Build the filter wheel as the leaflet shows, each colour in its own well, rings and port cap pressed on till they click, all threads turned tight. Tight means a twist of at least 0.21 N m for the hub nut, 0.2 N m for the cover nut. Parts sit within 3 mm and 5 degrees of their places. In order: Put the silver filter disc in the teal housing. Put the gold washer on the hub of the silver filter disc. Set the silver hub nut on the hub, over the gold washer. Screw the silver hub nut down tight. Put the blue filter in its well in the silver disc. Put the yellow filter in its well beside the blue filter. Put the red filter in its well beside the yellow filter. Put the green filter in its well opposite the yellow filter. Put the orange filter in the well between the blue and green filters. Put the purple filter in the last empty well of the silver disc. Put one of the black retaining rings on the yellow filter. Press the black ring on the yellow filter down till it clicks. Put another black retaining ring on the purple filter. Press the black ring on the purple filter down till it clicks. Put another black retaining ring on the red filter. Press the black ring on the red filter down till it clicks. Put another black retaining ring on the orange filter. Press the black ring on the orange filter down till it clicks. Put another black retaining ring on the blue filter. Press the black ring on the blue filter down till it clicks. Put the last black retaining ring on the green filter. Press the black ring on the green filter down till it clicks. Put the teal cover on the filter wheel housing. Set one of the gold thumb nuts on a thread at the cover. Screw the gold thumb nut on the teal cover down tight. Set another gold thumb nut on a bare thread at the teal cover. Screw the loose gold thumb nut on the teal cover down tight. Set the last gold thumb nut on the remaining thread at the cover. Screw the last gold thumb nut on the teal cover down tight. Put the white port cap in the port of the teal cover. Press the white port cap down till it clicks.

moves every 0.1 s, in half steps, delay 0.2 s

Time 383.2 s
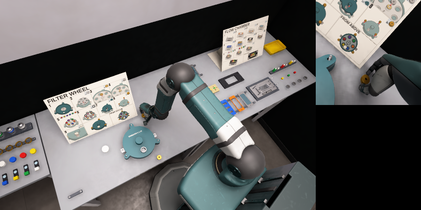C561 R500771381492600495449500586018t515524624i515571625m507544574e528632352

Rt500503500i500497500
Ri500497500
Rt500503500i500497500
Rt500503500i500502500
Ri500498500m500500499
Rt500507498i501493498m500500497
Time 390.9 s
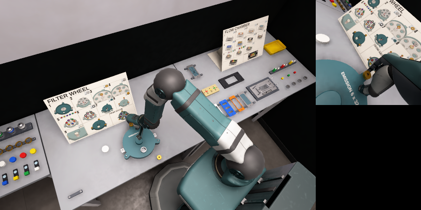C561 R487762361500600500424500565025t515521624i515578626m506544574e518622339

R516500469500498500500
R495502463500492500500i501494500
R477500466500490500500i501495500
R465502474500490500500
R459502498i500502501
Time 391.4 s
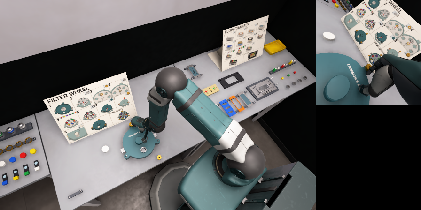C561 R490762353500600500422500563020t515521624i515569625m506543574e517621336

R464500519i500503501
R486498531500504500500i500504501
R510500533500508500500i500503500
R525500534500510500500i499503500
R537502531500510500500i498499499
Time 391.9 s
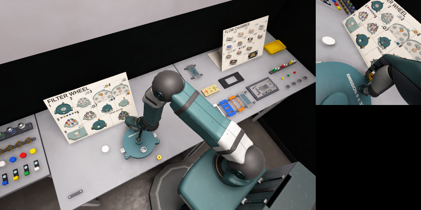C561 R483762357500600500422500562023t515521624i517575626m506543574e516622336

R543500506i498495499
R539500479i499494499
R518500468499498498500i500495499
R495502463499492498500i501495500
R478500468500490500500i501496500
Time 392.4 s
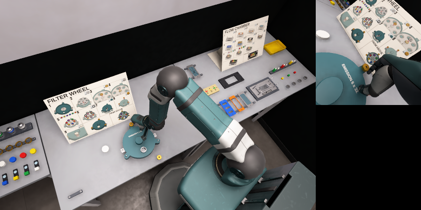C561 R492762356500600500424500565022t515521624i514572625m506543574e519622339

R465502474500490500500
R458502496i501502501
R463500520i500503501
R486498531500504500500
R510500533500508500500
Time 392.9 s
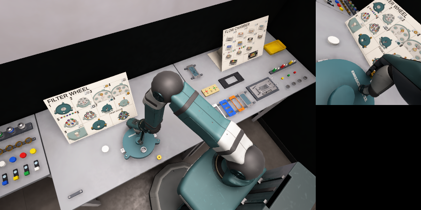C561 R483763354500600500420500560021t515521624i516571625m506543574e515622335

R525500534500510500500i499502500
R536502529500510500500
R543502506i499494499
R539500479i499493498
R519500465500498500500
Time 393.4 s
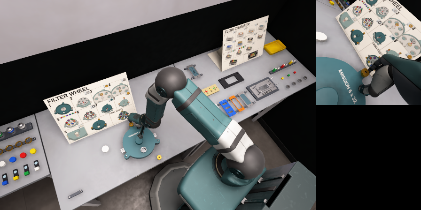C561 R489763360500600500425500566024t515521624i515576626m506543574e519622339

R495500463500492500500i501495499
R478500468500490500500i501497500
R466502476500490500500
R459502498i500502501
R464500519i500503501
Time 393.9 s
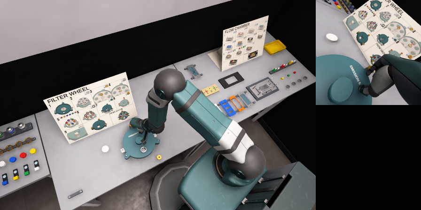C561 R487763352500600500420500561021t515521624i515569624m506543574e516622335

R486500531500504500500i500504501
R508500533500506500500i500504501
R518500532500508500500
R521502529500508500500i498500500
R502502516500502500500i498496499
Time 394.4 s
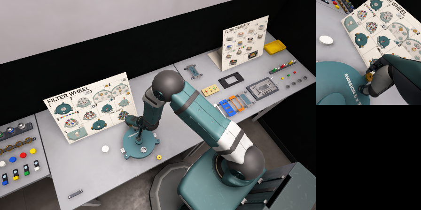C561 R485763360500600500423500564025t515521624i516577626m506544574e517622337

R481500505500498500500i499495499
R481500500
R492500501i500499500
hold
R500500500
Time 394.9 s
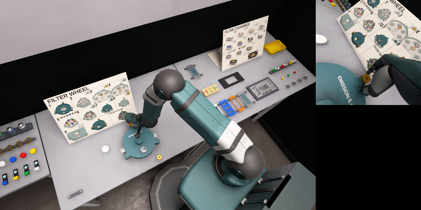C561 R482763361500600500423500563023t516521624i515573625m506543574e517623337

hold
R499500498
R502500499
R511500496
R523500492
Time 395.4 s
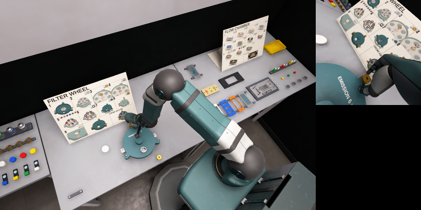C561 R482763361500600500423500563023t515521624i515574625m506543574e517623337

R526500501500504500500
R529500509499506498500
R535500498i501495500
R535500479500502500500
R518500468500498500500i501495499
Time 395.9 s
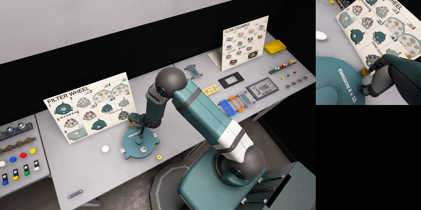C561 R490763360500600500424500566024t516521624i515576626m506543574e519622339

R495500462500492500500i501494499
R474500465500490500500i501495499
R463502475500490500500i501500500
R459502498
R463500522i500503501
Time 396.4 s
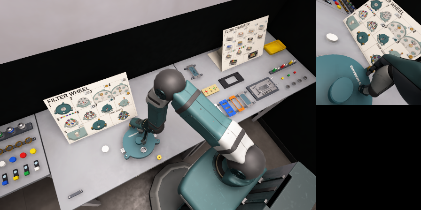C561 R486763352500600500420500561021t515520624i516569625m506543574e516622335

R486500531500504500500i499503501
R510500533500508500500i499503501
R525500534500510500500i498503500
R536502529500510500500i498498499
R541500507i499495499
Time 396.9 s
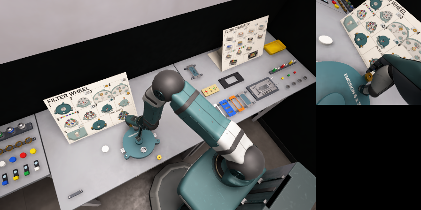C561 R486763360500600500424500564025t515521624i515578626m506544574e517622338

R537500480i500494499
R517500466500496500500
R495500463500492500500
R476500468500490500500
R464502477500490500500i501501501
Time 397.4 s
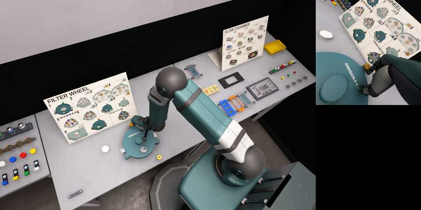C561 R491763355500600500423500564021t515521624i514571625m506543574e518622338

R459502498
R463500520i500504501
R486500531500504500500
R509500535500508500500i499504501
R526500537500510500500i499503500
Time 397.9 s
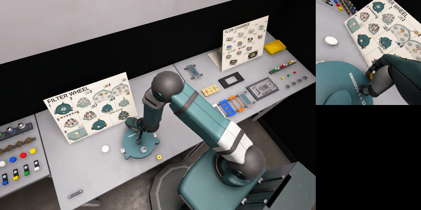C561 R483763356500600500421500561022t515521624i516571625m506543574e516622336

R539502533500512500500
R547500506i499495499
R541500479
R515500465500496500500
R488500462499490498500i500499500
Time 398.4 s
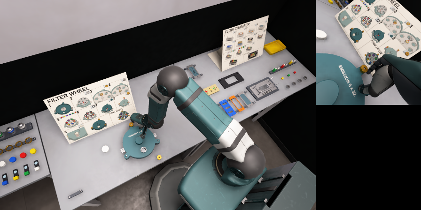C561 R492763359500600500425500566023t516521624i515574625m506543574e519622340

R471500468500488500500
R461502474500490500500
R450502497500492500500i501504501
R455502523500498500500i500503500
R484500533500504500500i500502500
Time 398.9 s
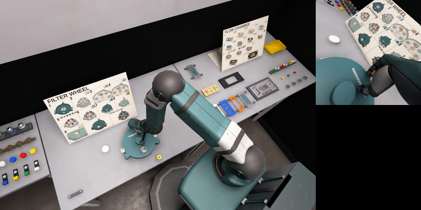C561 R483763353500600500420500560022t516521624i515573626m506543574e515622335

R514498533500508500500i499500500
R523500528500508500500
R519502523500508500500
R498500513500502500500i500495499
R481500505500498500500
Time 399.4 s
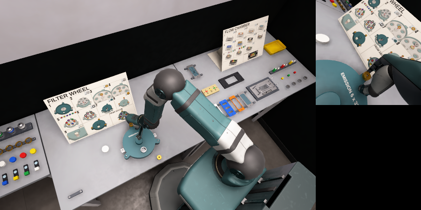C561 R485763360500600500423500564024t516521624i515576626m506544574e518623338

R481500500i500498500
R491500499500498500500
hold
Ri501500500
Ri500500499
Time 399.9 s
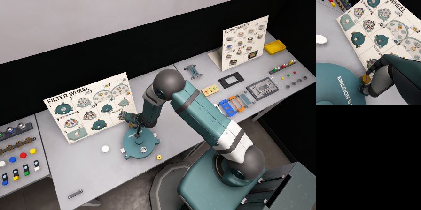C561 R482763361500600500422500563022t516521624i515573626m506543574e517623337

Ri500500499
R500500500500498500500t500499500i500499500
R499500498505492496500t500505500i500494500m500500499
R499500498510482492500t500513498i501486498m500500497
R499500496517472489500t501522495i502479494
